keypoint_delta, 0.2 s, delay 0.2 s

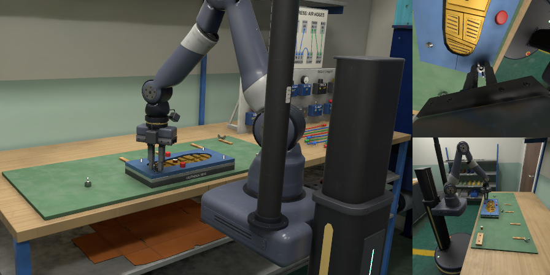R -133 386 1181, 0 100 0, 96 0 -29, 18. Base. Camera 457, 1 24 97, 100 -4 0

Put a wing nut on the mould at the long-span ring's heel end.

R500500500479501507521500494 B500500500
